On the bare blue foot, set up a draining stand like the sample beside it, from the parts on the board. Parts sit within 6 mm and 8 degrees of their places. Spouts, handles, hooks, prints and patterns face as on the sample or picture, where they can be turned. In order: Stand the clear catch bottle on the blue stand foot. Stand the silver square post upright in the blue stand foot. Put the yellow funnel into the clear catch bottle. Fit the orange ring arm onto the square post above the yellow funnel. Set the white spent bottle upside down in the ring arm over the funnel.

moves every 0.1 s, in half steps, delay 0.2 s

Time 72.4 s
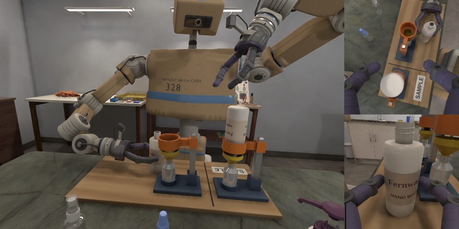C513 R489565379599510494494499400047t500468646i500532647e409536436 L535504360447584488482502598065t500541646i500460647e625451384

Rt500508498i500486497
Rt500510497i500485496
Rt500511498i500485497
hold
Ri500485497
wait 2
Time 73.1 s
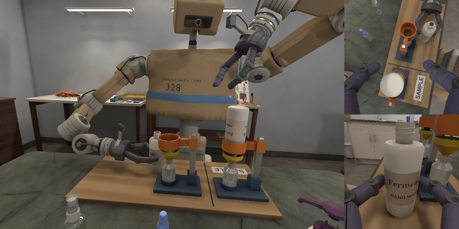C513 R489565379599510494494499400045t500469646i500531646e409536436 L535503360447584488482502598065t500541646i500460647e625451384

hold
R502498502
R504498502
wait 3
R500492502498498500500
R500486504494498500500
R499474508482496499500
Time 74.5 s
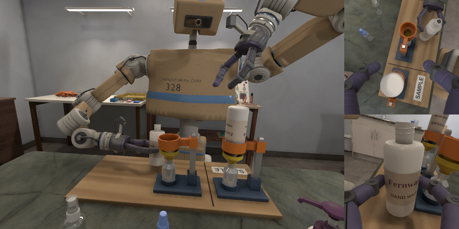C513 R489557381600508497499470404045t500469646i500531646e405533437 L535503360447584488482502598065t500541646i500460647e625451384

R500438506411488492500
R502438502409488490500
R504438498411490488500
R504438494411490486500
R506440494413492486500
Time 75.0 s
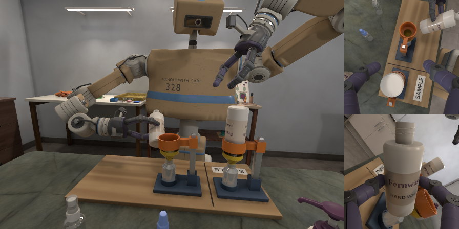C513 R489541382600502504504411455045t500469646i500531646e401526435 L535503360447584488482502598065t500541646i500460647e625451384

R507438489409494484500
R509440485409496482500
R511440481408496480500
R512442477410496480500
R514444473408498478500
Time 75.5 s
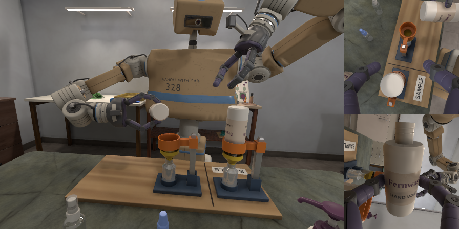C513 R490526379599495512491406533045t500469646i500531646e402519428 L535503360447584488482502598065t500541646i500460647e625451384

R518452469410500476500
R520462465414502476500
R521476456420504477500
R523492450426504479500
R523510450443504482500
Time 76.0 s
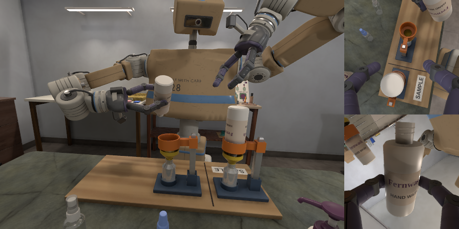C513 R494514371597488520477462590045t500469646i500531646e409511417 L535503360447584488482502598065t500541646i500460647e625451384

R521524456459502487500
R516530467479502493500
R512526475
R507516489
R502504500500502500500
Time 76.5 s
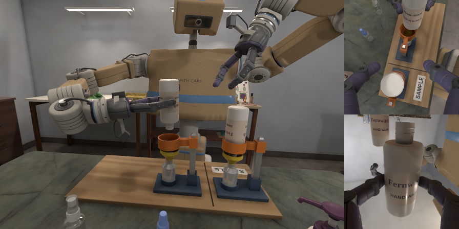C513 R499518359596485524476502597045t500469646i500531646e423509407 L535504360447584488482502598065t500541646i500460647e625451384

hold
hold
hold
hold
R498500504
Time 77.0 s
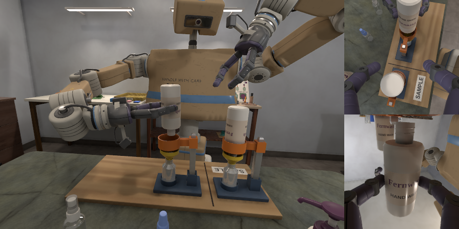C513 R500520358596485523477502597045t500469646i500531646e423510407 L535504360447584488482502598065t500541646i500460647e625451384

R496506504
R494516504
R494522504
R496524504498502502500
R500526504
R500524504
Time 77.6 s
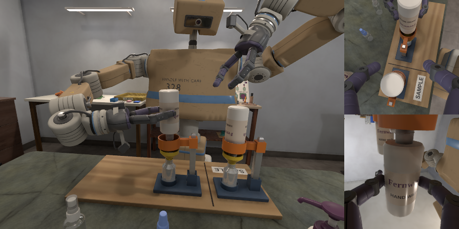C513 R499525358596486522478502597045t500469646i500531646e424512407 L535504360447584488482502598065t500541646i500460647e625451384

R502524504
R504520504
R502518504
R500514504
R500508504
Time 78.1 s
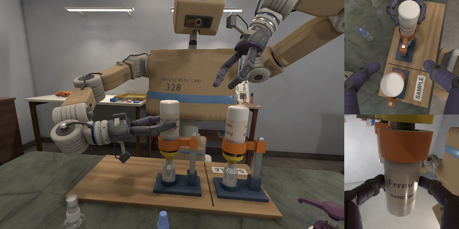C513 R499531358597486522478502598045t500469646i500531646e427514406 L535504360447584488482502598065t500541646i500460647e625451384

R500502504
hold
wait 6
Rt500505499i500492499
Rt500501500i500499500
Rt500498500i500502500
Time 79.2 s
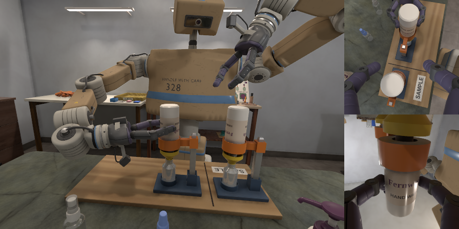C513 R499533358597486522478502598045t500469646i500531646e428515406 L535504360447584488482502598065t500541646i500460647e625451384

Rt500496500i500504500
Rt500492500i500508500
Rt500493500
hold
Ri500502500
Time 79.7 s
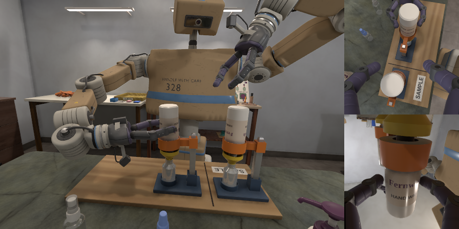C513 R499533358597486522478502598060t500461646i500538647e428515406 L535504360447584488482502598065t500541646i500460647e625451384

R494496504
R486496501
R472496498
R455496493
R439494490
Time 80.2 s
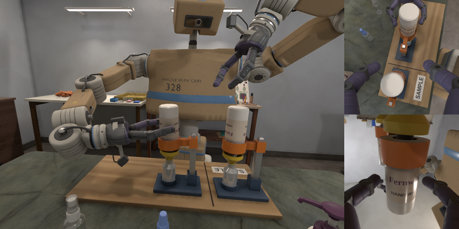C513 R496533357597487522478502598063t500460646i500540647e427515406 L535504360447584488482502598065t500541646i500460647e625451384

R429490487
R431486487500500498500
R454488497e579514481
R485492509e547512489
Re514506497
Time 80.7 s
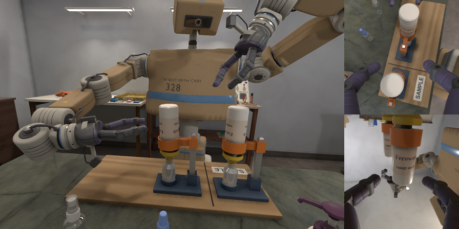C513 R480531353597486522478503598064t500460646i500540647e438515403 L535504360447584488482502598065t500541646i500460647e625451384

R503494510
hold
R501496508
hold
hold
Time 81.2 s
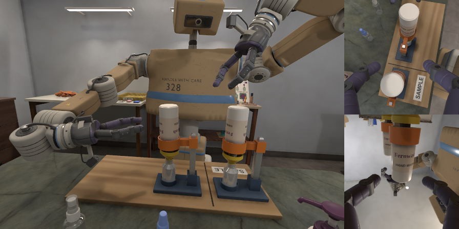C513 R480531353597486522478502598064t500460646i500540647e440515403 L535504360447584488482502598065t500541646i500460647e625450384

hold
hold
hold
hold
hold
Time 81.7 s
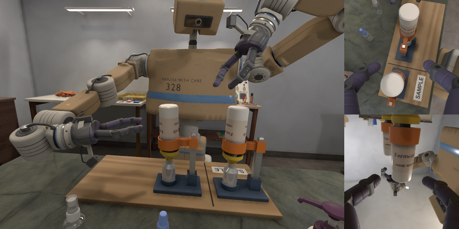C513 R480531353597486522478502598064t500460646i500540647e440515403 L535504360447584488482502598065t500541646i500460647e625450384

hold
hold
hold
hold
hold
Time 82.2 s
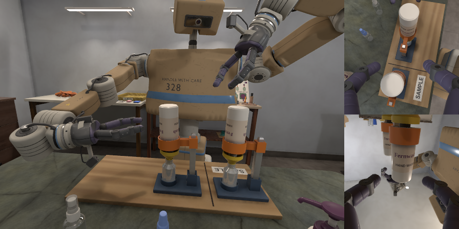C513 R480531353597486522478502598064t500460646i500540647e440515403 L535504360447584488482502598065t500541646i500460647e625450384

done
